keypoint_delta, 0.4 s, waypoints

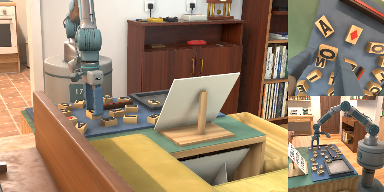R -181 451 1383, 1 100 0, -55 1 84, 49. Base. Camera 515, 1 28 96, 100 -2 0

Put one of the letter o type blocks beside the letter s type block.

R557468551493500508505499496 B500500500
